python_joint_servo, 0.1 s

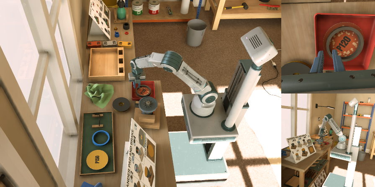R joints -9 38 -46 111 37 47 29, 481 -209 73, 0 0 -100, -100 -6 0, 20. Torso joints 479. Base. Camera 578 1077 1530, -6 -64 -77, -100 7 2
arm.servo_j([-0.158, 0.663, -0.807, 1.941, 0.648, 0.821, 0.499])
arm.gripper.move(0.020)
torso.move(0.479)
base.move(0.000, 0.000, 0.000)

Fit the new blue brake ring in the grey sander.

arm.servo_j([-0.226, 0.643, -0.815, 1.917, 0.612, 0.852, 0.543])
arm.gripper.move(0.024)
